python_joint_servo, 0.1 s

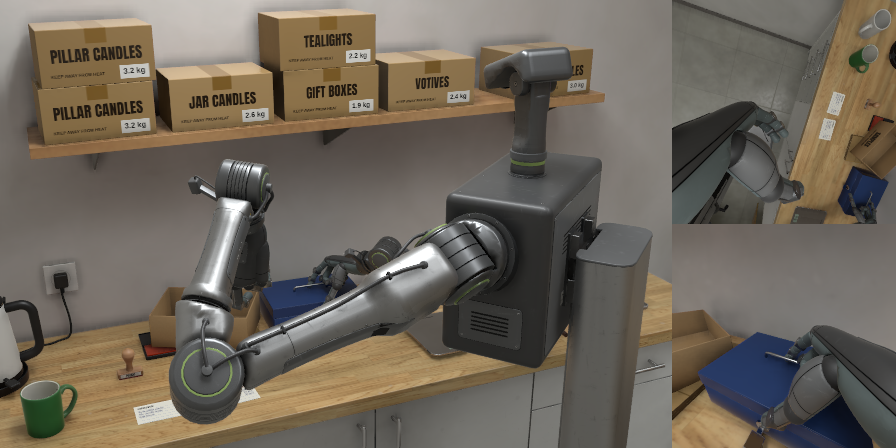R joints 15 21 97 12 -53 51, 733 -358 91, 44 36 -82, 81 -55 20, 62, tips 18 0 149, 19 107 149, 8 52 80, -12 48 72, -25 48 65. L joints 43 63 135 -78 109 -6, 483 284 452, 28 -80 -53, 0 -55 84, 76, tips 18 -9 148, 28 -103 149, 8 -103 149, -12 -48 78, -26 -46 71. Torso joints 921. Camera -350 1379 1029, 48 -81 -34, -86 -50 -1
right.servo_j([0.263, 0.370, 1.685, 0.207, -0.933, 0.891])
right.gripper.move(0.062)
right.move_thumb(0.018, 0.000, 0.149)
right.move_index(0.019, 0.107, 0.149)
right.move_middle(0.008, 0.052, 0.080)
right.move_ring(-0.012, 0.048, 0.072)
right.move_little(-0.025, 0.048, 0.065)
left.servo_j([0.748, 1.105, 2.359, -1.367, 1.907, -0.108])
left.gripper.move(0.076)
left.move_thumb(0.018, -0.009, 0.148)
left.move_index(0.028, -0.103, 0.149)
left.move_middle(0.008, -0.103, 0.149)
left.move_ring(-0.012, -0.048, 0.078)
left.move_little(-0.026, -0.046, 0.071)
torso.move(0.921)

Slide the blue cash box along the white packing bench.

right.servo_j([0.202, 0.318, 1.804, 0.160, -0.998, 0.895])
right.gripper.move(0.047)
right.move_thumb(0.019, 0.034, 0.148)
right.move_index(0.020, 0.069, 0.145)
right.move_middle(0.008, 0.052, 0.077)
right.move_ring(-0.012, 0.049, 0.069)
right.move_little(-0.025, 0.049, 0.062)
left.servo_j([0.649, 0.864, 2.284, -1.446, 1.930, -0.006])
left.move_thumb(0.018, -0.008, 0.148)
left.move_index(0.029, -0.103, 0.149)
left.move_little(-0.025, -0.046, 0.071)
